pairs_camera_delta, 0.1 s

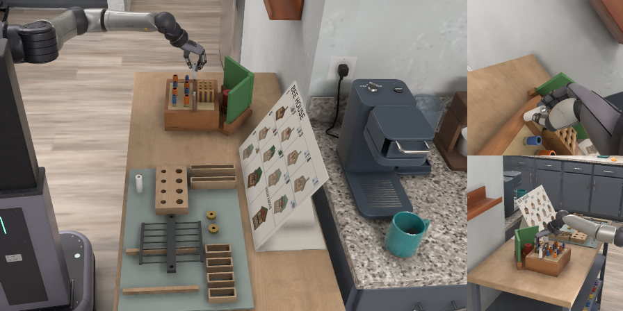R -137 -314 1801, -6 73 69, 99 -7 16, 10, tips 13 27 104, 18 50 106, 4 50 105, -10 44 102. Base. Camera 1897, 6 -76 -65

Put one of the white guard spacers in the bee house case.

position x=+0 y=+10 z=+8 rotation rx=+0.1 ry=+0.0 rz=+0.0 grip=-1 thumb thumb_x=+0 thumb_y=-1 thumb_z=+0 index index_x=+0 index_y=+1 index_z=+0 middle middle_x=+0 middle_y=+1 middle_z=+0 ring ring_x=+0 ring_y=+1 ring_z=+0 | base forward=+0 left=+0 turn_left=+0.0
